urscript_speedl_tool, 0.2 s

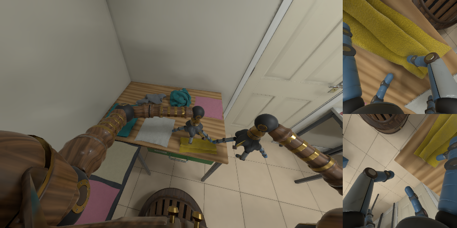R 412 688 297, 0 100 0, 30 0 95, 51, tips 0 -35 179, 146 0 157, 0 35 178, -146 0 158. L 153 789 446, 0 100 -1, -30 -1 -95, 62, tips 0 40 179, 146 0 157, 0 -42 179, -146 0 157. Base. Head 11 49. Camera 1593, 0 76 65, 100 0 0

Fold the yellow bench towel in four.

speedl(in_tool([0.000, 0.000, 0.000, 0.00, 0.00, 0.00]), a=5) # right
rq_move(189) # right
set_thumb([0.000, 0.000, 0.000]) # right
set_index([0.000, 0.000, 0.000]) # right
set_middle([0.000, 0.000, 0.000]) # right
set_ring([0.000, 0.000, 0.000]) # right
speedl(in_tool([0.001, 0.002, 0.000, 0.00, 0.00, 0.00]), a=5) # left
rq_move(173) # left
set_thumb([0.000, 0.006, -0.003]) # left
set_index([0.000, 0.000, 0.000]) # left
set_middle([0.000, -0.005, 0.000]) # left
set_ring([0.000, 0.000, 0.000]) # left
set_base([0.000, 0.000, 0.00])
set_head([0.00, 0.00])
